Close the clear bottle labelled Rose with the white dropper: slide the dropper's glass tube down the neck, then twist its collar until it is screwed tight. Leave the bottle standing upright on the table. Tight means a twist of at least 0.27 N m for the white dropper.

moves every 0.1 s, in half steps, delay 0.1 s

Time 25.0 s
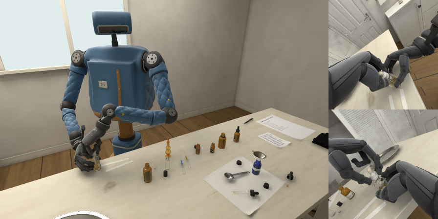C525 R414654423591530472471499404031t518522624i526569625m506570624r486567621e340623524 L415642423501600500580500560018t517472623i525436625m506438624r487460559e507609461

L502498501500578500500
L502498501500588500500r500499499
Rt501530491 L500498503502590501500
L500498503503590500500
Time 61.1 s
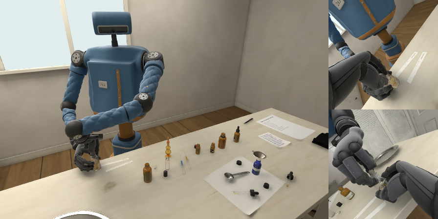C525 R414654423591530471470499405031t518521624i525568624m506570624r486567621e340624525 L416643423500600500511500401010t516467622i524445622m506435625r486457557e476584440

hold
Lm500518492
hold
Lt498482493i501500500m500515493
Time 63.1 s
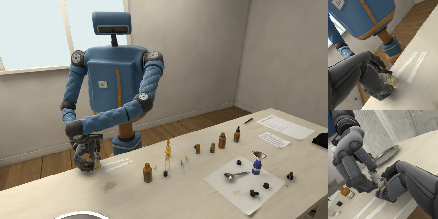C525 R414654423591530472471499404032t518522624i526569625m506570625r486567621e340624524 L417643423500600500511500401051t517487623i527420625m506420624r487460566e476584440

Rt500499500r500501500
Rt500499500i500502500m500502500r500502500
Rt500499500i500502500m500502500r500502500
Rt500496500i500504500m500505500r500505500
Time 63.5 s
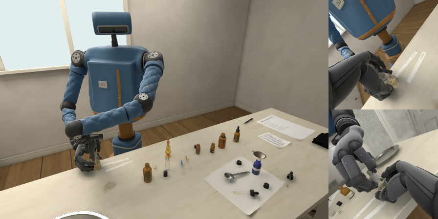C525 R414654423591530472471500404036t518518624i526571625m506572625r485569621e340624524 L417643423500600500511500401050t517487623i527420625m506420624r487460566e476584440

Rt499492499i501509500m500509500r499510500
Rt499488499i501514500m500514500r499512500
Rt499489500i501513500m500512500r499512500
Rt499493500r499511500
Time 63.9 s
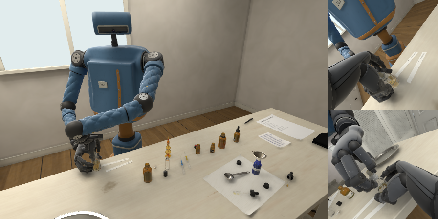C525 R414654423591530472471500404057t517509623i527582625m506583625r485579621e340624524 L417643423500600500511500401050t517487623i527420625m506420624r487460566e476584440

Rt500498500
hold
hold
hold
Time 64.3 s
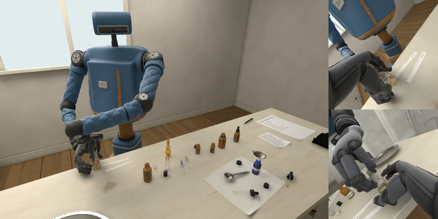C525 R414654423591530472471500404065t517506623i527587625m506588625r484588621e340624524 L417643423500600500511500401050t517487623i527420625m506420624r487460566e476584440

L499492504
L498484503
L499470502
L500456503
L505442497
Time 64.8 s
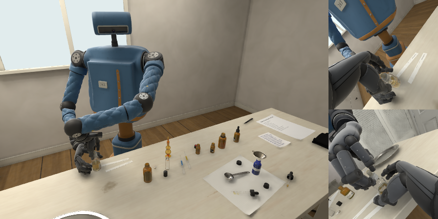C525 R414654423591530472471500404065t517506623i527587625m506588625r484588621e340624524 L416638423500600500511500401050t517487623i527420625m506420624r487460566e477582439

L509432489
R496494505 L514426478
R488492506 L518424471e504444482
R475486509 L519428469e502436481
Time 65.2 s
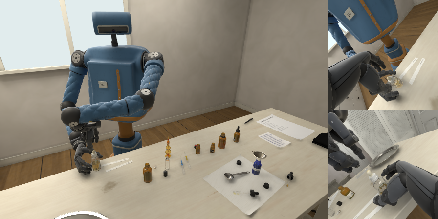C525 R414654423591530472471500404065t517506623i527587625m506588625r484588621e339623525 L418623419500600500511500401050t517487623i527420625m506420624r487460566e479573436

R463478514 L519434469e500442487
R454468517 L514452478e496458492
R448458518 L509470489
R450444519 L505486497
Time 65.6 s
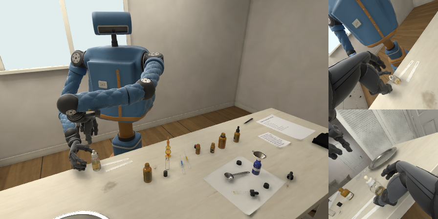C525 R405649426591531472471500404066t517506623i527587625m506588625r484588621e329621529 L422611413500600500511500401050t517487623i527420625m506420624r487460566e480564434

R454432517
R460432515 L500496503
R467436513
R477450510
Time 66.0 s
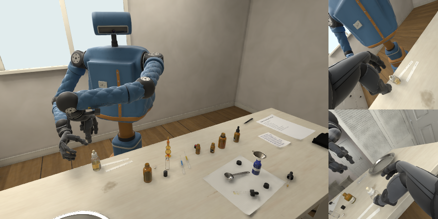C525 R395635429591531472471500404066t517506623i527587625m506588625r484588621e320616534 L422610413500600500511500401050t517487623i527420625m506420624r487460566e479564434

R485466506
R495482503
hold
hold
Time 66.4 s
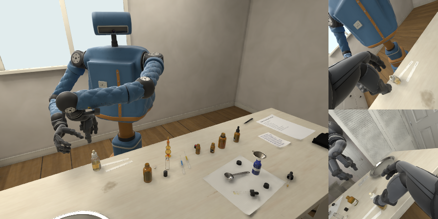C525 R392629430591530472471500404066t517506623i527587625m506588625r484588621e318615535 L422610412500600500511500401050t517487623i527420625m506420624r487460566e479564434

R500498503
hold
hold
hold
L503498502
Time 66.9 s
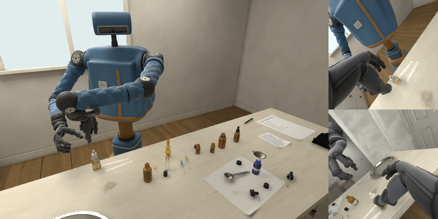C525 R391629430591530472471500404066t517506623i527587625m506588625r484588621e318614535 L422610413500600500511500401050t517487623i527420625m506420624r487460566e479564434

R502496501
hold
hold
hold
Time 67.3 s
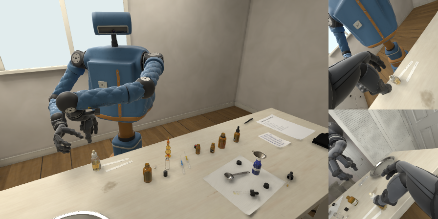C525 R391629430591530472471500404066t517506623i527587625m506588625r484588621e318614535 L422610412500600500511500401050t517487623i527420625m506420624r487460566e480564434

hold
hold
hold
hold
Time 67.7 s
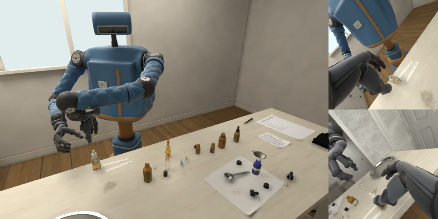C525 R391629430591530472471500404066t517506623i527587625m506588625r484588621e318614535 L422610413500600500511500401050t517487623i527420625m506420624r487460566e480564434

done
